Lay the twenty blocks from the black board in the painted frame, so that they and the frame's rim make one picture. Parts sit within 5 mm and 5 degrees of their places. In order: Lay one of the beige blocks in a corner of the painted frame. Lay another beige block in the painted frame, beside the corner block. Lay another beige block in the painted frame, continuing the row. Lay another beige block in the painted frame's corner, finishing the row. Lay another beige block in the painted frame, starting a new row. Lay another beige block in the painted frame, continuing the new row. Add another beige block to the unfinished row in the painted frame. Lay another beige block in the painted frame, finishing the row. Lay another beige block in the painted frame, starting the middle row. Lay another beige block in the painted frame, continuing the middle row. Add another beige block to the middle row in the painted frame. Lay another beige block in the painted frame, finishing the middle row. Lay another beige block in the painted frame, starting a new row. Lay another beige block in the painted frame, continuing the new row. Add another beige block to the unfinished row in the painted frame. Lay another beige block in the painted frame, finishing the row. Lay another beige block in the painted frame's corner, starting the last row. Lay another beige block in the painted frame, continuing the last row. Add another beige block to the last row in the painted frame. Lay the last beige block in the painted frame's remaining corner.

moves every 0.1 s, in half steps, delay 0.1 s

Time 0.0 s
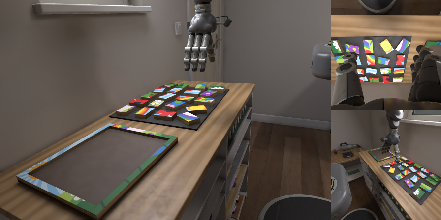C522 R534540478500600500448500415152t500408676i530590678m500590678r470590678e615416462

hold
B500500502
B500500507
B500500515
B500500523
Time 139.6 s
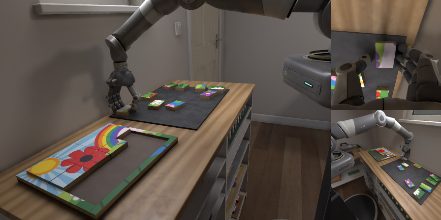C522 R446588496497600502411496544059t500457676i530540678m500540679r470540678e522480442

R500502500t500505500i500495500m500494500r500494500
Rt500505500i500495500m500494500r500494500
Rt500500499i500494500m500499500r500499500
Rt500506499i500498499m500497499r500497499
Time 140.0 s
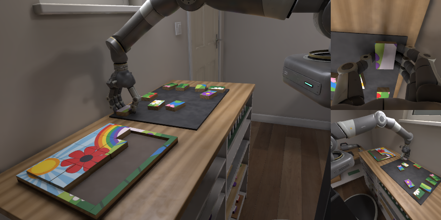C522 R447589496497600502411496545050t500460676i530535678m500534679r470535679e522481442

Rt500515496i500494498m500492498r500493498
R500498500t500525493i500490497m500488497r500488497
R500492500t500526492i500488497m500487496r500487497
R500484500m500486496
R500466498t500525493i500487497
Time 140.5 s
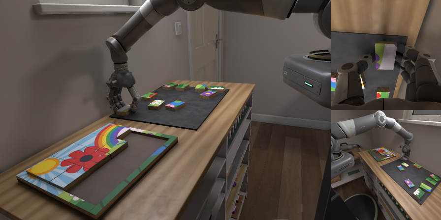C522 R447589496497600502411496545048t500462675i530534678m500534678r470534678e522480442

R502450494r500486497
R506444478
R513454456
R522472422500502498500
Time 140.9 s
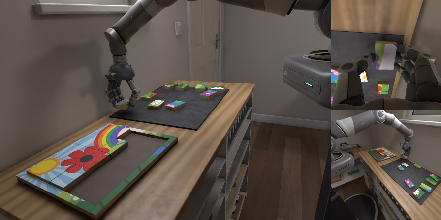C522 R447581495497600502411496545048t500462675i530534678m500533678r470534678e524473439

R532488395500504498500e509422426
R538496377
R539498369500504500500
R541502369500504498500
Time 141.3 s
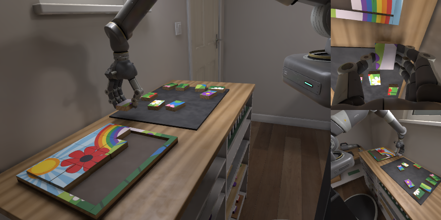C522 R453576472496600502412496547048t500462675i530534678m500533678r470533678e527455425

R541504369500504498500
R539508371500504498500
R536512377498504498500
R532516399
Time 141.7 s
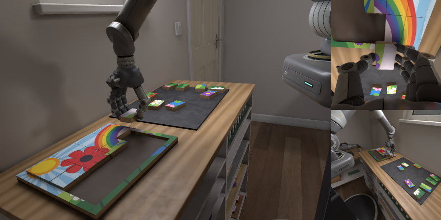C522 R462576443496600503413495550048t500462675i530534678m500533678r470533678e532443408

R523516428
R511514460
R504512484500502500500
R502508496
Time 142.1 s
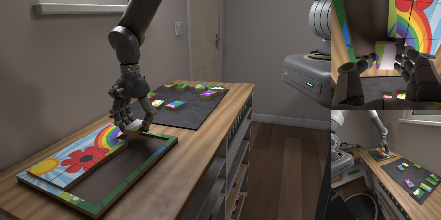C522 R467580426497600502414496551048t500462675i530534678m500533678r470533678e534440399

hold
R500500502
hold
hold
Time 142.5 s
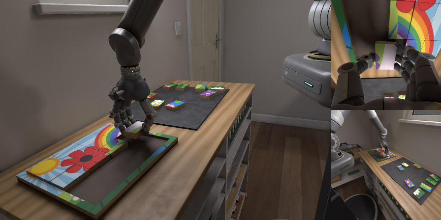C522 R468581426497600503414496551048t500462675i530534678m500533678r470533678e534441399

hold
R500506500498498500500
R500512500
R500518500
R500518498
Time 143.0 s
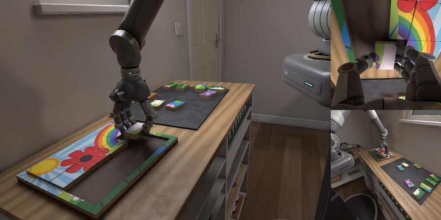C522 R468582426497600502414497551048t500462675i530534678m500533678r470533678e533441400

R500512496
R498504494
R496500494
R498502496
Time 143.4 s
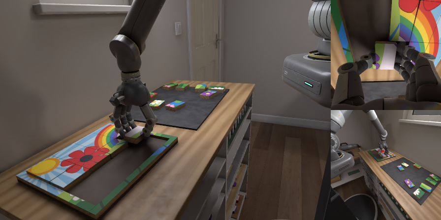C522 R467585425497600501414497551048t500462675i530534678m500533678r470533678e532443400

R500510498
R500518498
R498516500
R500512500
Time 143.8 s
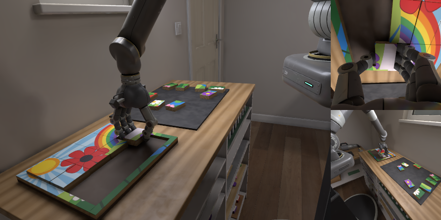C522 R467587425497600502414497551048t500462675i530534678m500533678r470533678e530444400

hold
hold
hold
R500500500502500502500t500513497i500494498m500493498r500493498
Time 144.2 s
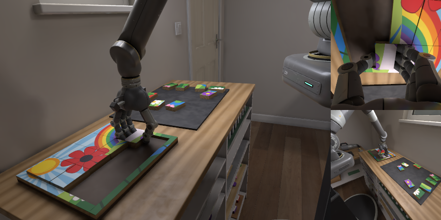C522 R467589425497600502414497551048t500462675i530534678m500533678r470533678e530445400

R500498500502500504500t500500499i500499500m500499500r500499500
R500494498504500506500t500499500i500501500m500501500r500501500
R502492498506500510500t500498500i500503500m500503500r500503500
R504488498510500516500t500497500i500504500m500504500r500504500
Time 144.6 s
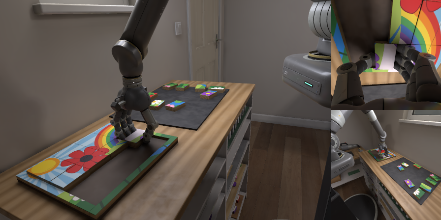C522 R467588425493600504414492551052t500460675i530535678m500535678r470535678e531444399

R506484498512500520500r500504500
R502488498510500514500i500504500m500504500r500504500
R496496504504500506500t500500501
R484500510i500502500
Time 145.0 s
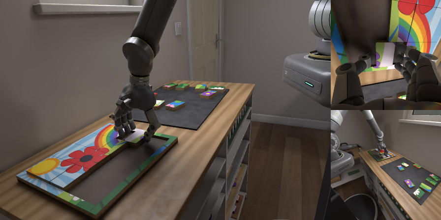C522 R467586424482598511416479550058t500457675i530539678m500539678r470539678e535439395

R476500516
R472500517
R472500517
R480500512
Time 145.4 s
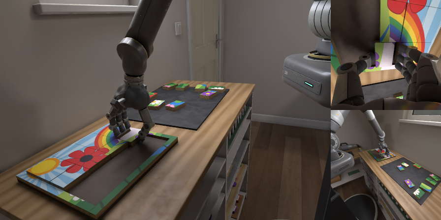C522 R462586428482598511416479550059t500458676i530540678m500540678r470540678e533441397

R490500506
R496500502
hold
hold
hold
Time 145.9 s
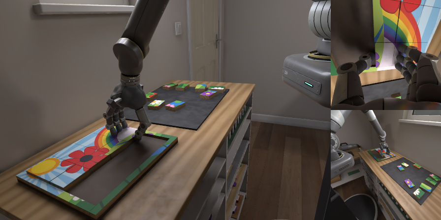C522 R460586429482598510416479550059t500458676i530540678m500540678r470540678e532443398

R500494500
R500486500
R500472502
R502462504500506500500
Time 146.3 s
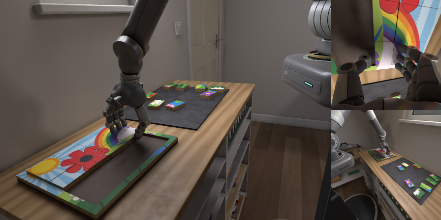C522 R460584429482598511416479550059t500458676i530540678m500540678r470540678e532442397

R504460516500520500500
R507466530500534498500
R509482542498550496500
R513494554498562496500
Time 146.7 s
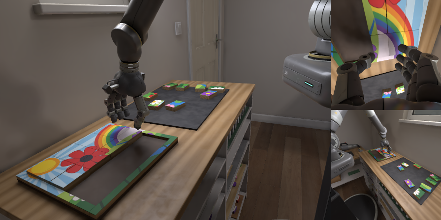C522 R461576434485598513427480565059t500458676i530540678m500540678r470540678e535439395

R515500560498568498500
R515500560496570498500
R515500560496570498500
R515500562496568498500
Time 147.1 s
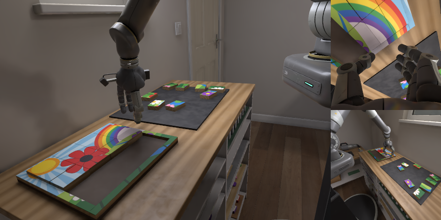C522 R465575447495599516470483594059t500458676i530540678m500540678r470540678e531444392

R515500562496568500500
R517500564498570500500
R517500562498570500500e474538513
R517500562496568502500e476538520
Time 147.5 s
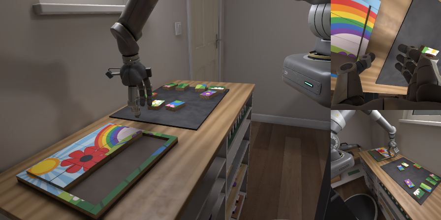C522 R468575461504599514523486596059t500458676i530540678m500540678r470540678e526451394

R515500562496568502500e477536528
R517500562496570502500
R517500562498570502500
R517500562498568504500
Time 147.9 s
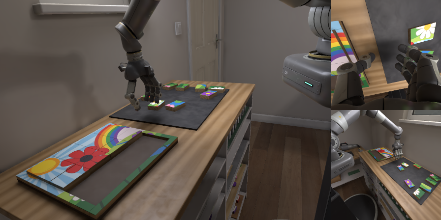C522 R472575475508599507570489571059t500458676i530540678m500540678r470540678e521459400

R517500562498568504500
R519500564498570504500
R517502562500570504500
R517504562500568504500
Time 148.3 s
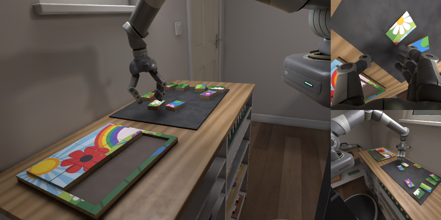C522 R476576489508600501597492524059t500458676i530540678m500540678r470540678e518466409

R517508560500568504500
R517512558502566504500
R515516548502554504500
R511516534502540504500
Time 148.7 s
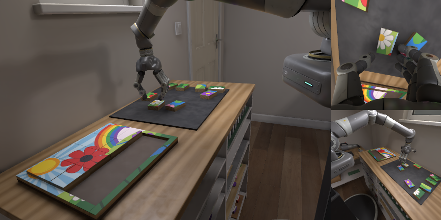C522 R479578502505600498596495474059t500458676i530540678m500540678r470540678e516474418

R506514520502522502500
R502512508502508500500
R500506502500502500500
R500504500
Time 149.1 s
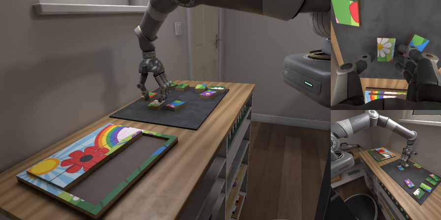C522 R480581505504600498591496459059t500458676i530540678m500540678r470540678e516478422

hold
hold
hold
R502504500
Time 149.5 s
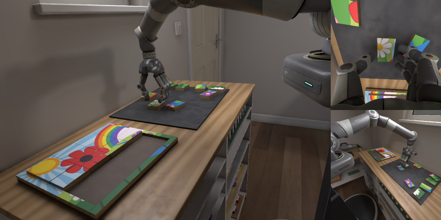C522 R480581506504600498591496459059t500458676i530540678m500540678r470540678e516478422

R504510502502500500500
R506522502
R506528502
R504524502
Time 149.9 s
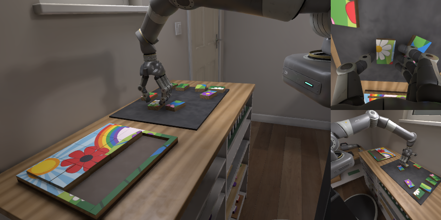C522 R481585506504600499591496459059t500458676i530540678m500540678r470540678e515479422

R500514502500500502500
R498506500
hold
R498504500
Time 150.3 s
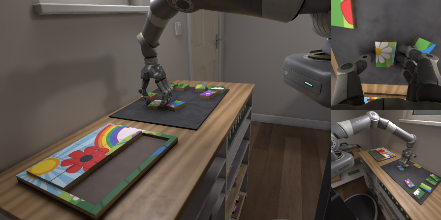C522 R481587506503600499591497459059t500458676i530540678m500540678r470540678e515481423

R498506500
R498506502
R500504502
R500502500
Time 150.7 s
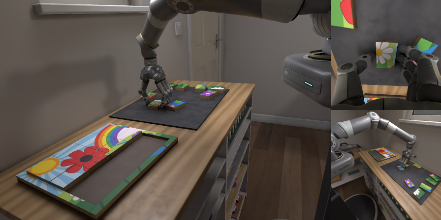C522 R481589506503600499591497459059t500458676i530540678m500540678r470540678e515482423

hold
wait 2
Rt500506500i500495500m500495500r500495500
hold
Rt500506500i500495500m500495500r500495500
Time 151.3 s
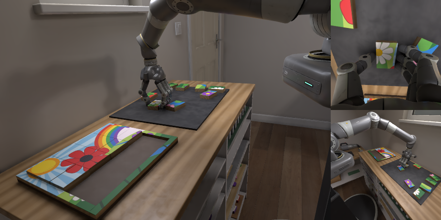C522 R481589506503600499591497459057t500459676i530539678m500539678r470539678e515482423

Rt500501500i500495500m500494500r500495500
Rt500506498i500498499m500497499r500497499
Rt500515495i500494498m500493498r500493498
Rt500525492i500490497m500490497r500490497
Rt500526492i500488497m500488497r500488497
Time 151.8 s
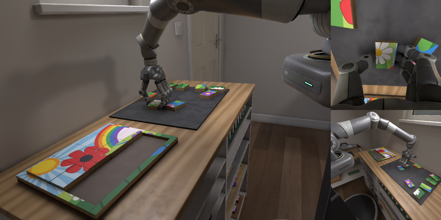C522 R481589506503600499591497459049t500462676i530536678m500535678r470535678e515482423

Ri500487498m500487497r500487497
Rt500524493
hold
Ri500487497
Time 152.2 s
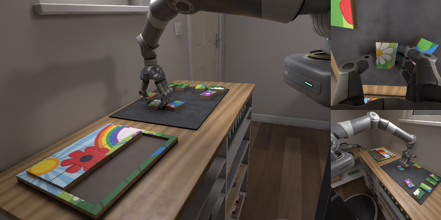C522 R481589506503600499591497459048t500464675i530535678m500535678r470535678e515482423

hold
R500496500
R500490500
R500474498
R502456498
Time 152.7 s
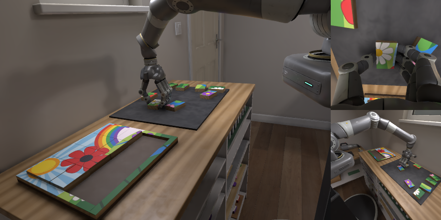C522 R481588506503600499591497459048t500464675i530535678m500535678r470535678e515482423

R498446488500492500500
R493450470500480500500
R485466442500466498500e503464450
R480484414500448498500e503462432
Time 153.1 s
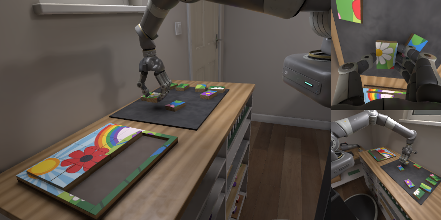C522 R480578503502600499594497466048t500464675i530535678m500535678r470535678e516474419

R476494396500436498500
R474498387500430500500
R474500385500430500500
R472500383500430498500
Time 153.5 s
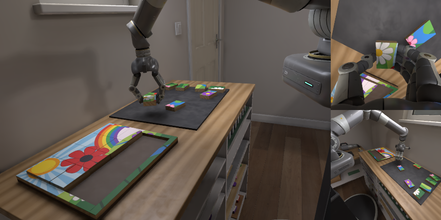C522 R475575481503600501599497512048t500464675i530535678m500535678r470535678e518464403

R472500383500428498500
R474500385500430500500
R474500385498430500500
R474500387498430498500
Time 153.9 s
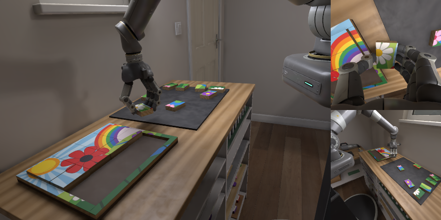C522 R469576456502600503578497562048t500464675i530535678m500535678r470535678e523455390

R472500385500430498500
R472500385500430500500
R474500385498430500500
R474500387498430500500
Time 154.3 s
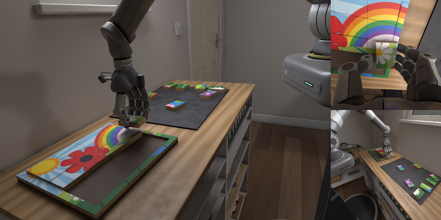C522 R463576430501600504534496594048t500464675i530535678m500535678r470535678e529450381

R472500385498430500500
R472498385500430500500
R474500387500430500500e511502466
R474502385498430500500e507508470
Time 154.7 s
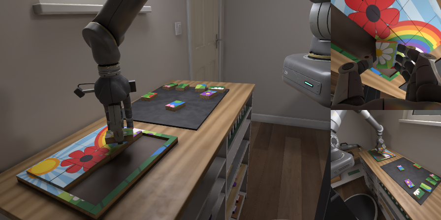C522 R457576405499600504479496598048t500464675i530535678m500535678r470535678e532448374

R474506385498432500500e502510476
R474508389500432500500e498514480
R478512402500438500500
R482516420498450500500
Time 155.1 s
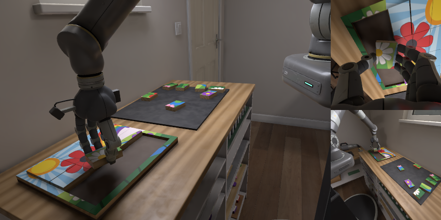C522 R451577379498600503432497573048t500464675i530535678m500535678r470535678e533450368

R487516448498466500500
R492512476500484502500
R498508492
R500504500498500500500
